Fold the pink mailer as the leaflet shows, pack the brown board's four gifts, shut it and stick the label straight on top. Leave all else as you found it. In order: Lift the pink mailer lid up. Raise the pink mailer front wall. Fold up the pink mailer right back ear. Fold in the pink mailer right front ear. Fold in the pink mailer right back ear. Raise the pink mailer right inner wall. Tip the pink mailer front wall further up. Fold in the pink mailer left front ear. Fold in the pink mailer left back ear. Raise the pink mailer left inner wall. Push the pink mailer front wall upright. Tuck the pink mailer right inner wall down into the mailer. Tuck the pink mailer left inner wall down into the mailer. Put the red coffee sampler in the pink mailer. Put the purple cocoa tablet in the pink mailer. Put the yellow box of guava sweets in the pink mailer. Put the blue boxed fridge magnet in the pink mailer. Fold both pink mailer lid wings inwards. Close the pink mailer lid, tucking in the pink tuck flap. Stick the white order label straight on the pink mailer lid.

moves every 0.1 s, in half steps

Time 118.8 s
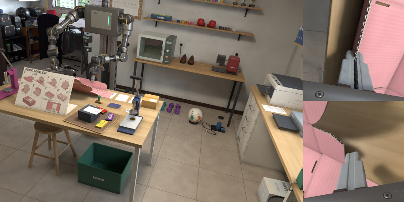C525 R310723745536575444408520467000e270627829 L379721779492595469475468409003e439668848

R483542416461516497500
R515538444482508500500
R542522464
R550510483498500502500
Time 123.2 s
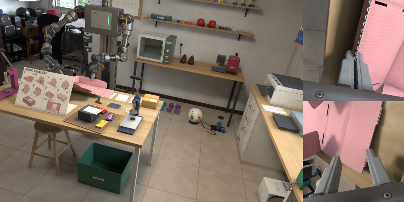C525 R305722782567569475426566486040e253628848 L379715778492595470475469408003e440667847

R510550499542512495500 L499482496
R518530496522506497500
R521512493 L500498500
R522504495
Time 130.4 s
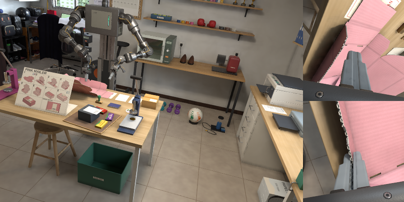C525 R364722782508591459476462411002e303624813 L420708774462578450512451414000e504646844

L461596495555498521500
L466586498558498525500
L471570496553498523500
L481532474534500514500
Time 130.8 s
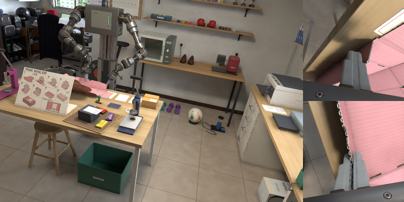C525 R364722782509591459475462411003e303624813 L413724773449584480519488402000e492649831

R500502502 L483498450514502502500
L476476441504504497500
L461474447
L448478460499502496500
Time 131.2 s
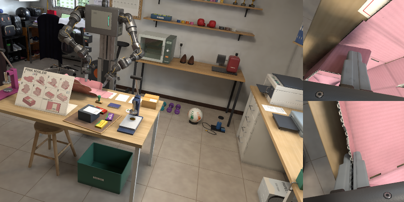C525 R364722782508591459475462411002e303624813 L407720761449585484517492402000e483647819

L440482474499502496500
L440488492499504496500
L446494503
L453498512502502498500
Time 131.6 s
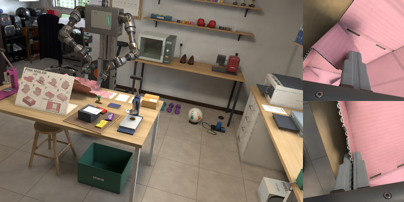C525 R364722782509591459475462411002e303624813 L395718760451586485514491401000e473647814

L458502520502502498500
L463506527500502498500
L471508528500502498500
L484506520
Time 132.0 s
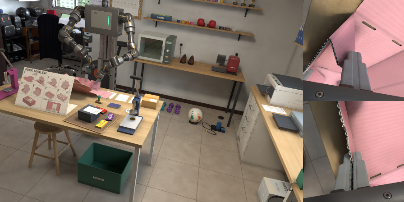C525 R364722782509591459475462411002e303624813 L389720765452587486513491401000e469649814

L493502507
hold
hold
R503500508 L493498461497492474500
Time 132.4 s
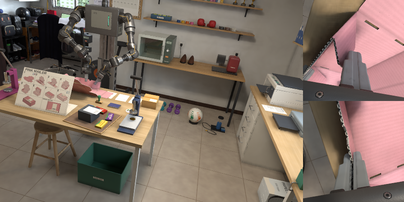C525 R364722782509591459475462411002e303624813 L389720765454588486513491401000e468650815

R506500515 L494494424492484453500
R505502522 L521488417487480449500
R503502524 L564488433484480458500
R505500526e504502499 L598488445483480476500e541482489
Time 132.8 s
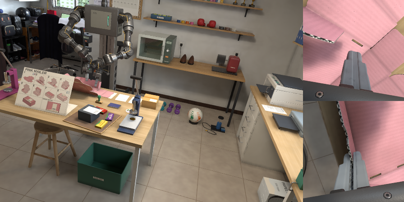C525 R365722786509591459476462411002e303625814 L395718749486595474521477405000e457644805

R511500523 L606490450479482497500e579488506
R508500513 L590502436478484519500
L562514419477484539500
L530524409477484553500
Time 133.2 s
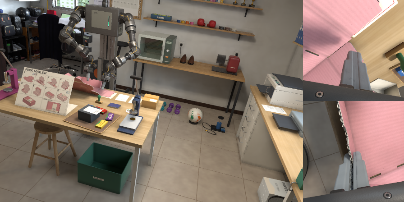C525 R366722789509591459476462411002e303626814 L412719735474587458538469413000e473642808

L506528410479484557500
L496528422481486557500
L493526432483486555500
L485528449487488542500
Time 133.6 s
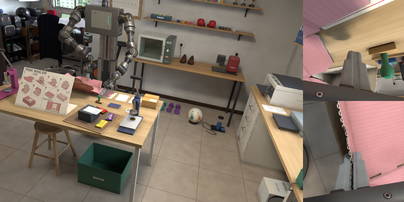C525 R366722789509591459476462411002e303626813 L412725719449566445557478421000e466645808

L467532466495494523500
L452528486e399480465
L446512501498500500500
L459500513493512495500
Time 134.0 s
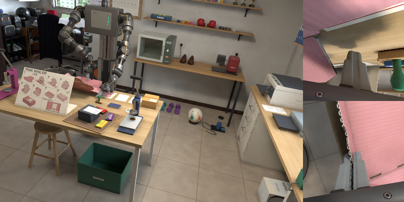C525 R366722789509591459476462411002e303626813 L402729717446562443559479422000e449643803

L481486521480538486500
L491478527469560480500
L487474538467570476500
L483468555467572476500
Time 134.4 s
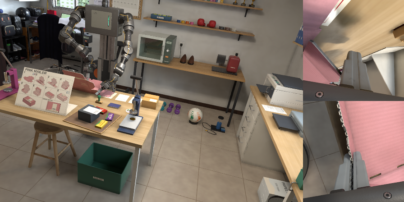C525 R366722789509591459476462411002e303626813 L400724723434560456518456412000e456641802

L488462578467572478500
L489464586467570478500
L477468570465570478500
L457476544465570478500
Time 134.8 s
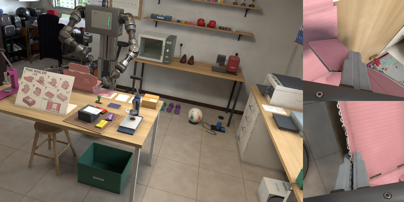C525 R366722789509591459476462411002e303626813 L396718738427564476468437430000e472636801

L445486529467572478500
L442496518469570478500
L443504510467570476500
L450512505467570476500
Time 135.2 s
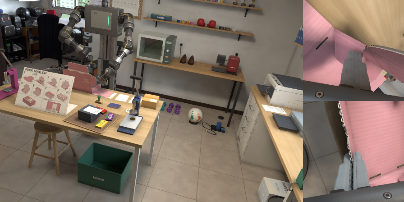C525 R365722789508591459474462411003e303626814 L386718742431573496431433472000e459628791

L457512498467572476500
L471508492471558482500
L483502492483532490500
hold
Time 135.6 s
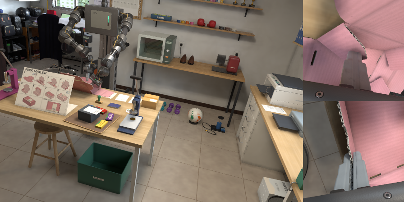C525 R365722789509591459475462411002e303626814 L380719741440580506421440507000e438624788

hold
hold
hold
hold
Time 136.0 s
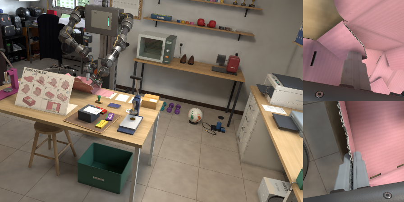C525 R366722789509591459475462411002e303626814 L381719741440580506421439507000e438624788

Le505494495
hold
Le511490492
hold
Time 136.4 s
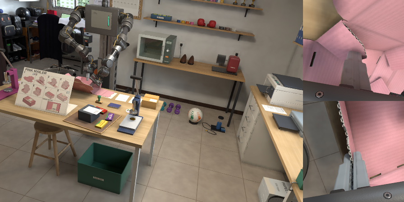C525 R366722789509591459475462411002e303626814 L381719741440580505421439507000e439622787

Le505488491
hold
hold
hold
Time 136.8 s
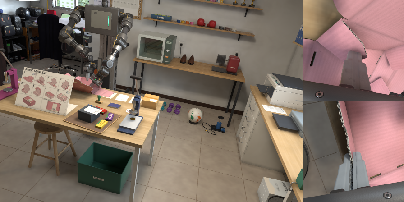C525 R366722789509591459475462411002e303626814 L381719741440580506421439507000e440621786

hold
L505480505503480496500
L509460511507462491500e581446471
L520446514507450491500
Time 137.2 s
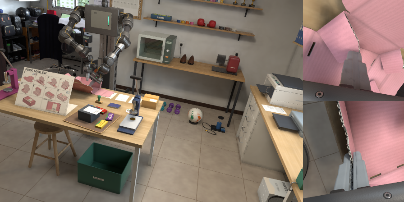C525 R366722789509591459475462411002e303626814 L382714742443582497419443491000e448615783

L527446519507446493500
L539450519508442497500
L551468518508440503500
L560484514509440507540
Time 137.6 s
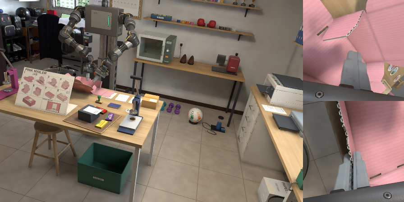C525 R366722789509591459476462411002e303626814 L391706746449583478430445455000e468609783

L564498514509442511500e579510530
L562502512512444515500
L562504512514444518500
L560502510515446522500
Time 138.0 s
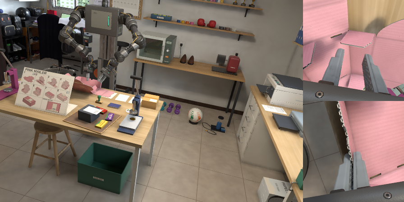C525 R366722789509591459475462411002e303626814 L404706748452580465461445427038e484612790

L560504510518446526500
L558504511522448527500
L556502511524452527500
L554502509524454527500
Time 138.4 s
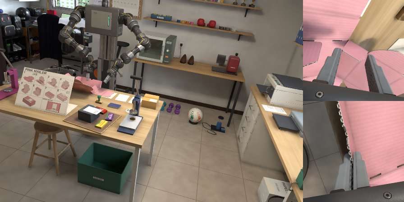C525 R366722789509591459475462411002e303626814 L416706750451577459501454411040e496616799

L551504507526454529500e541502533
L547506508530456528500
L547508508532456528500
L543516508534458530500
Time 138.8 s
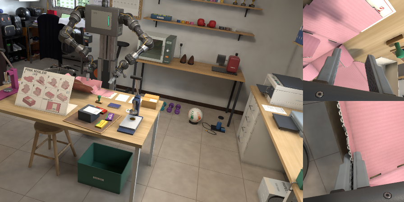C525 R366722789509591459476462411002e303626814 L426707752448575459538477410040e504616806

L539522507534458530500
L535528504536458528500
L529532502538460525500
R500496500 L521536503540462525500
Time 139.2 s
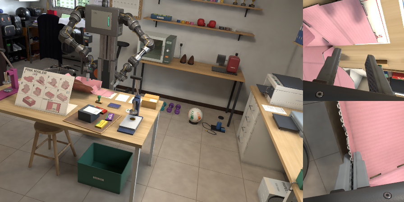C525 R366722789509591459475462411002e303626814 L433713753445575463564510424040e506619811

R500486500 L515540504540462525500
R500484500 L508532503531470520500
L504518501517484510500
R500498500
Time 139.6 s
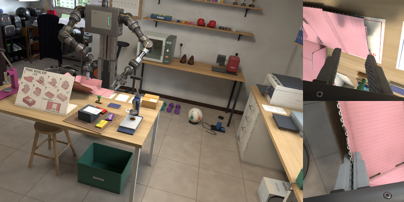C525 R366720789509591459475462411002e303625813 L434719753442575467574531440040e504624812

hold
hold
hold
R500490500 L500516502517486508500
R498480498 L498532502535472518500
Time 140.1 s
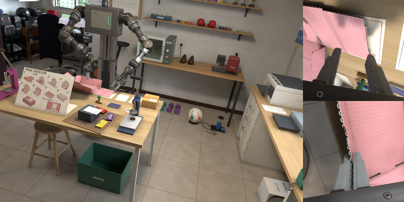C525 R366719789509591459476462411002e302624813 L434720753442575468575534444040e503624812

R497476496 L496542503543464521500
R497480496 L494540501543466519500
R500486498 L486530504528478512500
L481514507e485508494
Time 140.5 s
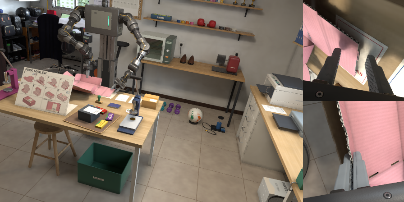C525 R366715788509591459476462411002e301622812 L433728754438575476579556474040e496631811

L479504509
R500502500 L479496507
R500510502 L478478505
R501520504 L476456505
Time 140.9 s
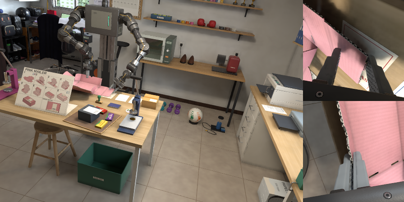C525 R366715788509591459476462411002e301623812 L429728755439575476579556474041e496630810

R503524504 L471442508500500498500
R501526504 L465440511499500494500
R501526504 L453444514499500490500
R500524502e512506502 L442446516499500490500
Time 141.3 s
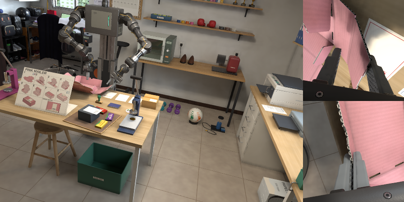C525 R366720789509591459476462411002e302626814 L422715757442577475581552474040e500625809

R500516500 L430452519
R500506500 L422456520499498496500
L424470524495498476500e452498460
L430480523488500453490
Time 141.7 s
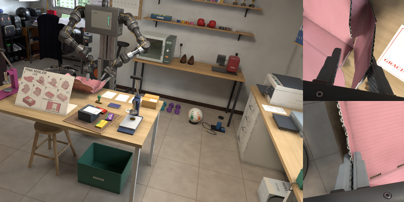C525 R366722789509591459475462411002e303626814 L407706761449582473586545474040e495624804

L442488518485500444500
L453494512485500447500
L461500509486500457500
L467496508490498467500
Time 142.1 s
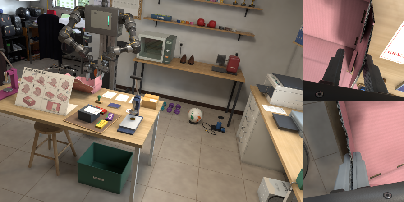C525 R366722789509591459476462411002e303626814 L397705764480591464595509471031e473625793

L482472504493498481500
L500444498e473470475
L515432494
L525438493
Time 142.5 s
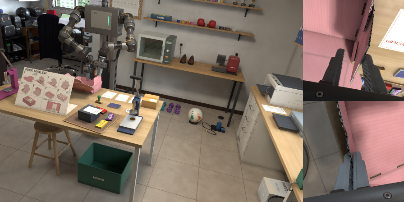C525 R366722789509591459476462411002e303626814 L395695764488591460596501472030e465621788

L520462495
hold
hold
L500500498
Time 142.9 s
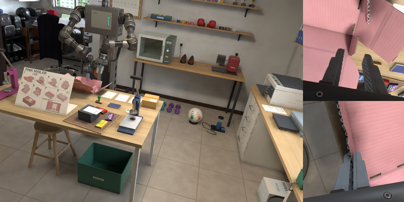C525 R366722789509591459476462411002e303626814 L398690764488591461596500472030e467618787

hold
hold
R499500496512500498500 L501508492492522497540
R497498492522500495500 L500518482483542494540
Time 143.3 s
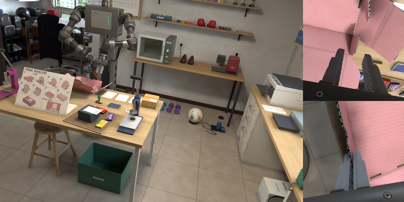C525 R366722789509592461475464410002e303626813 L398691763487591460594499467031e468618787

R497496490528500494500 L503522475479552491540
R497496490526500495500 L503522473478554489540e548496514
R497498494516500496500 L503520473480554488537e537488507
L501520474482554486500e527486503
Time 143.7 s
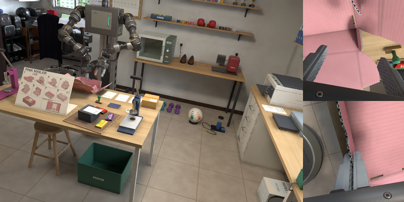C525 R365721787514596476475480405002e302623812 L398695758477586454575485436089e476618790

L501522476487554481500
L501522474491554479500
L499524476497554478500
L499526478503552477500
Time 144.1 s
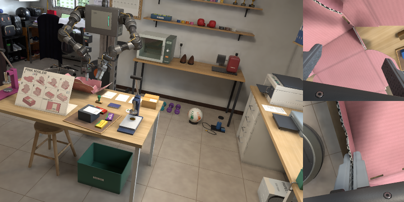C525 R365721787513596476475480405002e302623812 L398700753473587458543472414097e476615788

L499526480509552477500
L500528486513550476500e452474474
L499528492515550478500e444476475
L499528496519550477500
